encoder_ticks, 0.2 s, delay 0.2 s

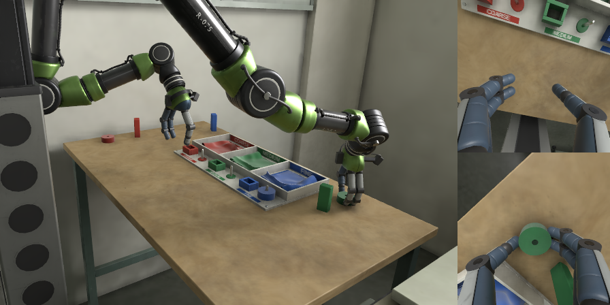R joints 15 35 43 41 -71 94, 670 -305 19, 0 0 -100, -50 -87 1, 42, tips 0 -29 145, 12 29 147, -12 30 147. L joints -15 -18 129 36 -91 123, 340 81 137, 0 -1 -100, 17 -98 1, 59, tips 0 39 146, 12 -38 147, -12 -37 146. Torso joints 696. Base. Camera -203 -893 513, 56 75 -35, 81 -59 4
2214,2443,2541,2511,1240,3117,42,0,-29,145,12,29,147,-12,30,147,1872,1847,3519,2455,1012,3446,59,0,39,146,12,-38,147,-12,-37,146,696,0,0,2048

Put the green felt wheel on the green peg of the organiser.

2206,2416,2654,2495,1172,3172,27,0,-14,141,12,16,144,-12,17,144,1872,1846,3520,2455,1013,3446,60,0,40,146,12,-38,147,-12,-38,147,696,0,0,2048
